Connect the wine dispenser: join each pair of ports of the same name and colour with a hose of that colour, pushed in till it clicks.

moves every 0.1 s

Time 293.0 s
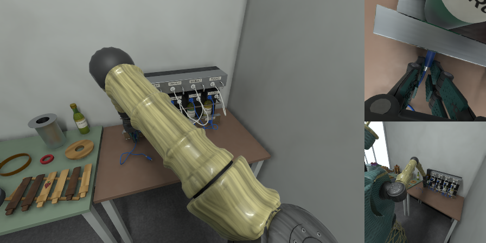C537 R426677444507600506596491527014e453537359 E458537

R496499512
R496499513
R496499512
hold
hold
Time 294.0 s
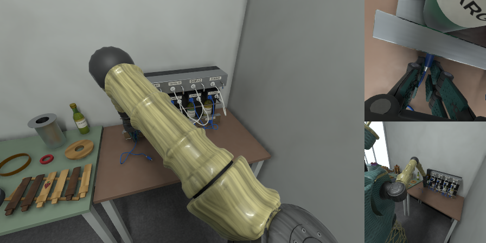C537 R426677444507599508596491527014e453537358 E458537

R501500497500500500510
hold
hold
R499499499
R500499498
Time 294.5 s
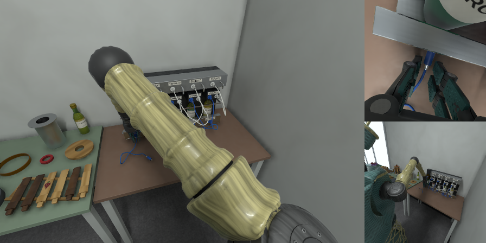C537 R426677444507599508596491527024e453536358 E458537

R502495491
R504489482500501500500
R506481474499509500500
R506475470498518500500
R503476473498527501500e487479474
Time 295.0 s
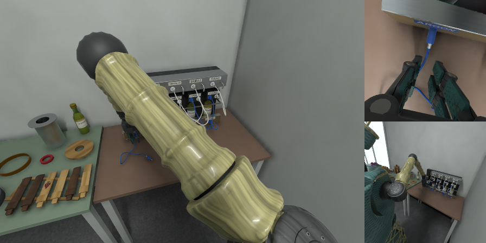C537 R428669433507600505599492514024e451526351 E458537

R500480480498534501510e486488477
R498482485497537501500e489492482
R499482488497538502500e492493485
R502483489498538502500
R503486488498537502500
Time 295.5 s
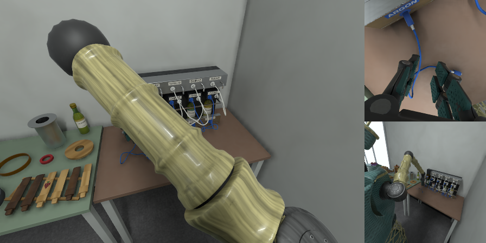C537 R428659425505600497585495448034e446520340 E458537

R505490489499537503500
R508495489499537503500
R511499489499537503500
R511502490500537503500
R513505491501537503500
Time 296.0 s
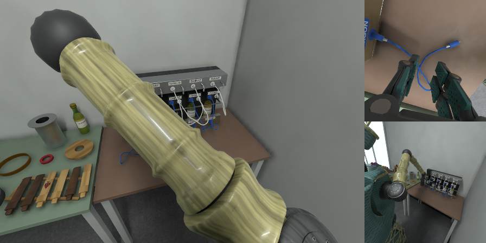C537 R433657419496600495531497405034e444516335 E458537

R514507492501537503500e506492501
R515509492501537503500
R516510493502536503500
R517513491502534502500
R518514489502530501500e506494504
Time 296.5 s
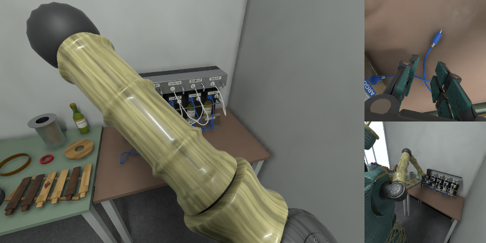C537 R441662414490599503463499407034e445514334 E458537

R518514487501521501500e511493509
R515512488501512501500e509496507
R509509491e504499504
R504505494e502500503
Re501500502
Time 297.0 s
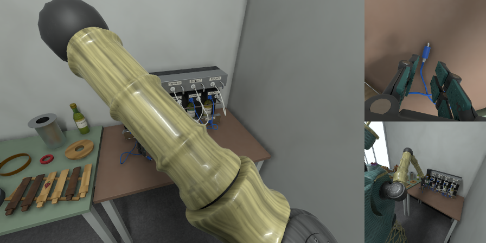C537 R448668409490599507444500417034e449512338 E458537

hold
hold
hold
R499503501
R498508504
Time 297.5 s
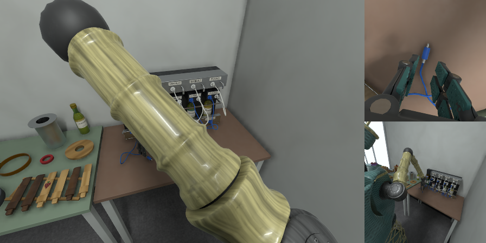C537 R448669409490599507444500417034e449512339 E458537

R497514505500499501500
R497517504501498501500
R499519502501499501500
R500518500501499502500
R500515500
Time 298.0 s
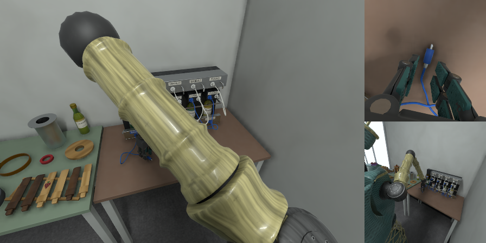C537 R447678411488599508446500416034e452517346 E458537

R500511500
R499507500
R500503499
hold
R500500500
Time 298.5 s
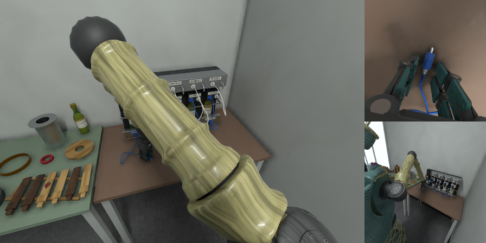C537 R447682411487599508446500416034e453520349 E458537

hold
hold
R500499500500500500466
hold
hold
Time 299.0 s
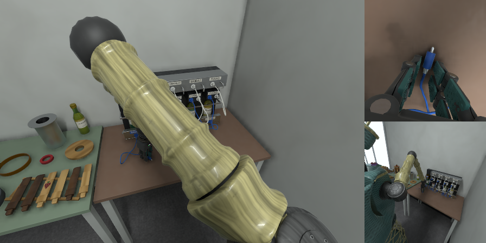C537 R447682411487599508446500416015e453520349 E458537

hold
R500498499
R500490499
R500479500
R497466498500494500500
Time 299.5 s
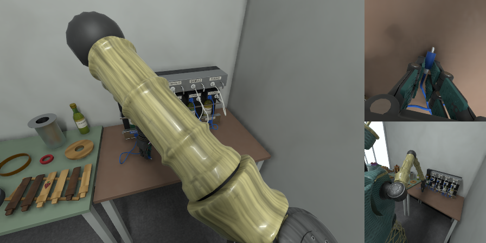C537 R447678411487599508446500416013e453516346 E458537

R493458495500487499500
R490457493499477498500
R487461491498469497500
R486465491499466496500
R487468491499464496500e500483481
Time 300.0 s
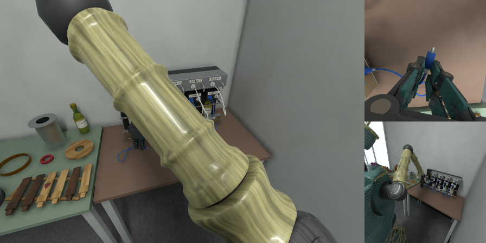C537 R441656407489599502489501401013e454503334 E458537

R488470492499464496500e502485484
R488470494500464497500e505484487
R489471498501464497500
R491471501501464497500
R492472504501464497500
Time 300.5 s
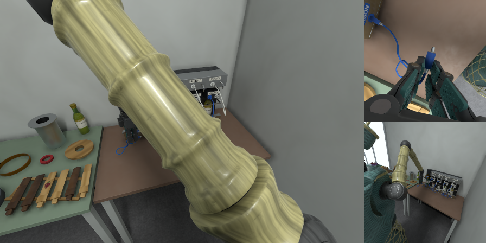C537 R435640405496600498555500416013e457494327 E458537

R492473506502465497500
R493475511502465498500
R495478515502464498500
R496482520503464499500
R497486525503465499500
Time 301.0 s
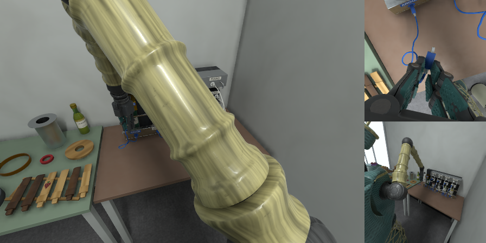C537 R432627412501600502596500470013e465488330 E458537

R497492530503465500500
R497496535503466500500
R495500539503473500500
R493502540502482501500
R492505533501490501500
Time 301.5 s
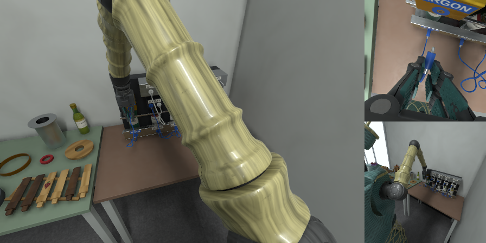C537 R430625432499600506597500524013e475493345 E458537

R493505524
R496504514
R497501507
R498500502
hold
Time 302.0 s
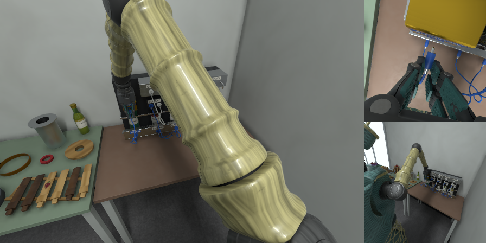C537 R428627440498600506596500527013e475498351 E458537

hold
hold
R498498503
R497498507
R497499508
R497500508
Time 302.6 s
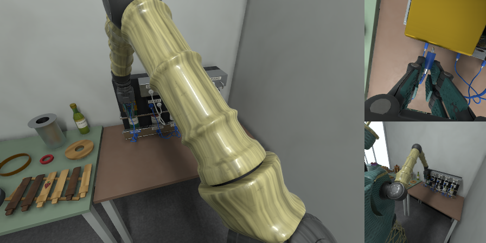C537 R427627442498600506596500527013e475500352 E458537

R497499509501500500500
R497499511502500500500
R496500513503500501500
R496500514
hold
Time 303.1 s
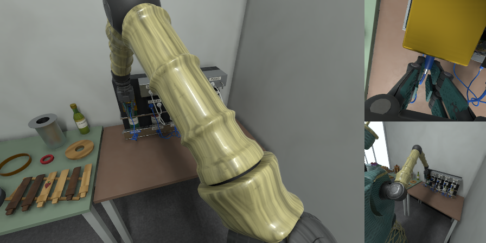C537 R426627446498600506596500527013e474503355 E458537

hold
R499499504502500501500
R501499498501500500500
R501499497
R501499497
